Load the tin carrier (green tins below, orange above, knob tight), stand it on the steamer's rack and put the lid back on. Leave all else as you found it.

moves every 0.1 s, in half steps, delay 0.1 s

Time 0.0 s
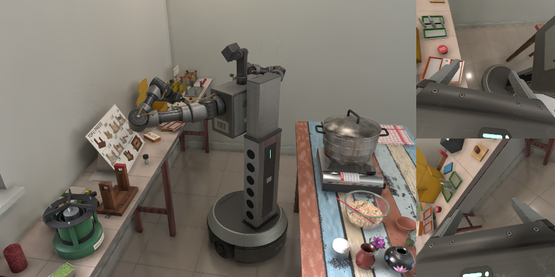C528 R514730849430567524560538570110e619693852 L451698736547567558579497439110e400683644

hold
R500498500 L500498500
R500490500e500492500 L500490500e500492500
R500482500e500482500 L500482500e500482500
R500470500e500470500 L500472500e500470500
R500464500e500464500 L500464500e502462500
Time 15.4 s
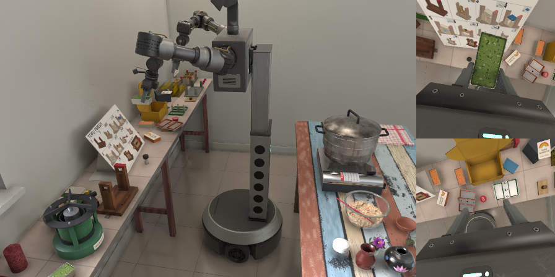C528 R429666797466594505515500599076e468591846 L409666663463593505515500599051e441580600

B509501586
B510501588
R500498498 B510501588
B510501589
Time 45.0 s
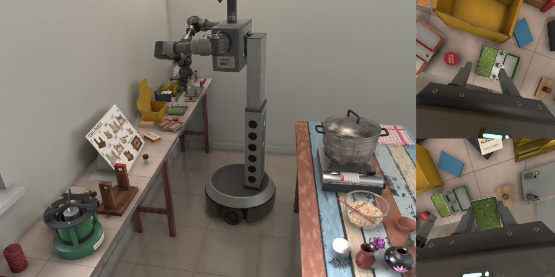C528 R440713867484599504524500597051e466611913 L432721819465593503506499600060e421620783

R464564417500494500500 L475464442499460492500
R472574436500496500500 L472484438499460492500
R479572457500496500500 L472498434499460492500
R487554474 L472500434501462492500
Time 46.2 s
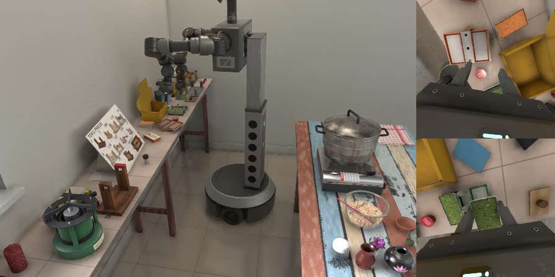C528 R433731852483598503519500598051e460627897 L416717781487598483431504573060e413614746

L485558458499464492500
L490568468499470494500
L492562481501476496500
L497544490500484498500
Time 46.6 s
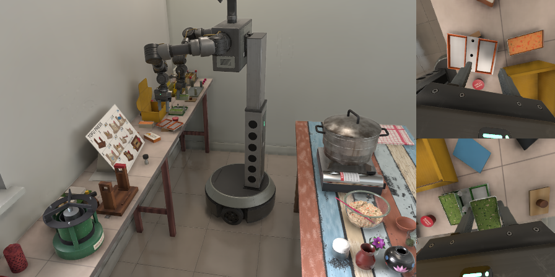C528 R433732851483598503519500598051e460627897 L413729774496598481418507556060e414623740

L499526494500490498500
L500514498
R502498500
hold
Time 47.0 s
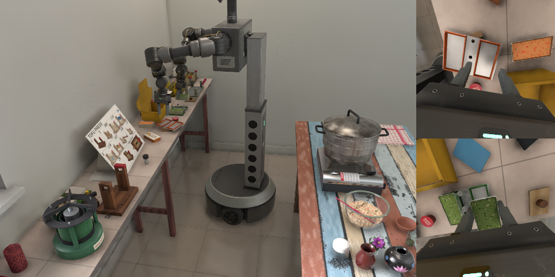C528 R433731851482598503519500598051e460627897 L413733773497598481415508553060e414626740

hold
R494510497 L497512494500500500518
R489524493 L494528487
R480542485 L489548478
R476550483 L487556478
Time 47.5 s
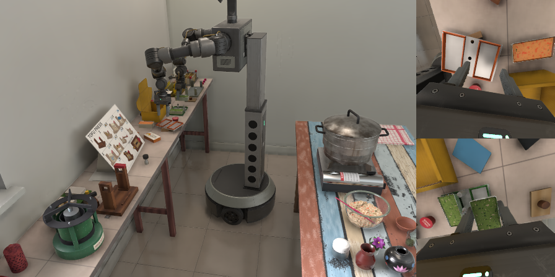C528 R432735851483598503519500598051e460631894 L412737772497598481415508553078e414629739

R478552485 L490554483
R483548490 L495542493
R491538495 L500526500
R498530498 L502516502
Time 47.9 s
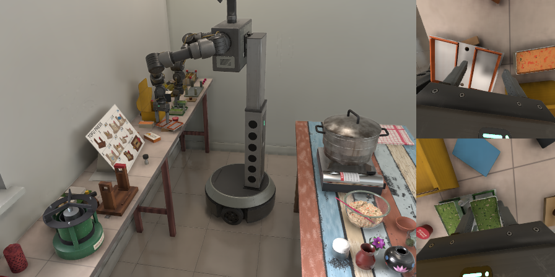C528 R427745848483598504519500598051e460638889 L410747769498598481415508553078e416636739

R502522498 L502508502
R502514500
R500506500
hold
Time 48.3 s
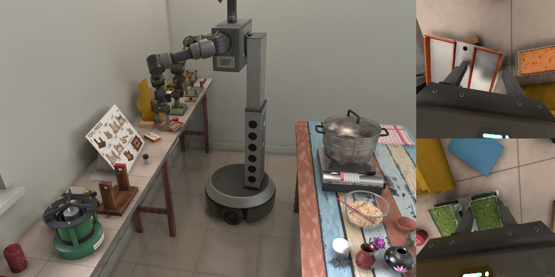C528 R427749848482598503519500598051e461641888 L410748769497598481415508553078e416637740

hold
hold
R502500500500500500510 L500500498500500500460
R502500500500500500509 L500500498500500500460
L500500500500500500460
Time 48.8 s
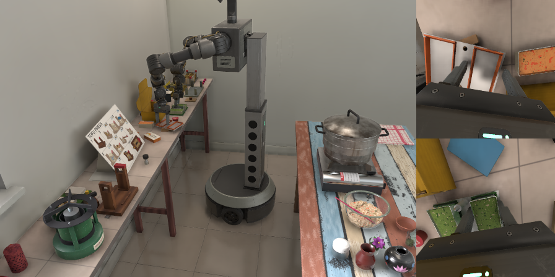C528 R427749848482598503519500598051e461641888 L410748769497598481415508553072e416637740

L500498500500500500460
L500500500500500500490
L500500500500500500490
L500500500500500500490
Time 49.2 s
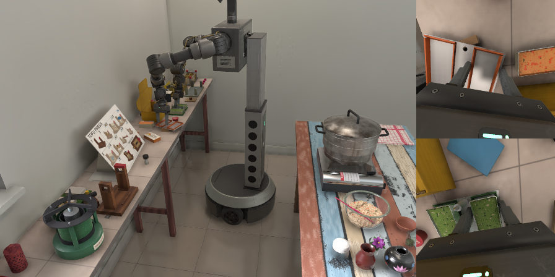C528 R427749848483598503519500598060e461641888 L410748769498598481415508553064e416637740

hold
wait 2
R500490500 L502490502
R500474500 L502476502
R500450502e491458511 L501452506
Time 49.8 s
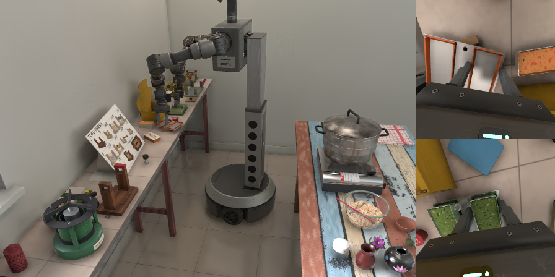C528 R427747848483598503519500598060e460640888 L410747769497598481415508553064e416635739

R500428502 L502428512500500500500
R503410506 L505404521500506500500
R510406515500502500500 L509392525500512500500
R518404531502504502500 L514394536500522500500
